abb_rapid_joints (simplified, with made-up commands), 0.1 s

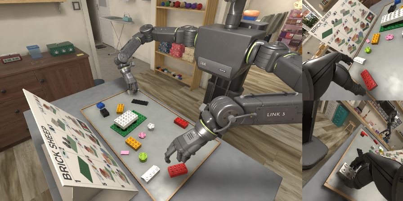R joints 86 75 -106 97 126 -60 -83, 434 -324 24, 0 0 -100, 3 100 0, 29, tips 13 17 105, 20 59 105, 5 59 105, -8 34 56, -18 33 50. L joints 90 52 -96 94 76 -49 24, 603 214 105, 0 0 -100, -91 41 0, 76, tips 13 5 105, 20 -84 105, 6 -84 105, -8 -34 55, -18 -32 50. Torso joints 717. Base. Camera 864 376 535, -52 -62 -59, -77 63 1
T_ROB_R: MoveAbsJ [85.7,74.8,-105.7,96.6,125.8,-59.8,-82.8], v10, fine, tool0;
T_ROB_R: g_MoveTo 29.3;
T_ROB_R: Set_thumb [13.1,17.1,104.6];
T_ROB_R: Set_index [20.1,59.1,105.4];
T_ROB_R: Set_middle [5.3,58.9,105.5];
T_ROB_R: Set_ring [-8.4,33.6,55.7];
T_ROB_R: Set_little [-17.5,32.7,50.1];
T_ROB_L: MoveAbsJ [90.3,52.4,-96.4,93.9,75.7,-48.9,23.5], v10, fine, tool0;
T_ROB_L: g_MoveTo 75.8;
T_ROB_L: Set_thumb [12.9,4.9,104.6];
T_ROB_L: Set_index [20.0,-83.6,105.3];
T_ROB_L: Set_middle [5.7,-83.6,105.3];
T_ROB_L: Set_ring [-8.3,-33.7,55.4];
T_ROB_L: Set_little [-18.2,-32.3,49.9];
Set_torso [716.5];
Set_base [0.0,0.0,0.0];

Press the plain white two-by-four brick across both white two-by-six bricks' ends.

T_ROB_R: MoveAbsJ [85.9,74.8,-105.6,96.7,125.8,-59.9,-82.6], v10, fine, tool0;
T_ROB_R: g_MoveTo 13.6;
T_ROB_R: Set_thumb [13.0,26.1,102.7];
T_ROB_R: Set_index [19.1,55.7,104.5];
T_ROB_R: Set_middle [5.3,55.6,103.6];
T_ROB_R: Set_ring [-8.4,33.6,53.7];
T_ROB_R: Set_little [-17.5,32.7,49.1];
T_ROB_L: g_MoveTo 75.7;
T_ROB_L: Set_thumb [13.0,3.9,104.5];
T_ROB_L: Set_index [20.0,-83.7,105.3];
T_ROB_L: Set_middle [5.7,-82.9,105.2];
T_ROB_L: Set_ring [-8.3,-33.7,55.1];
T_ROB_L: Set_little [-18.0,-32.3,49.7];
Set_base [-0.1,-0.2,0.0];
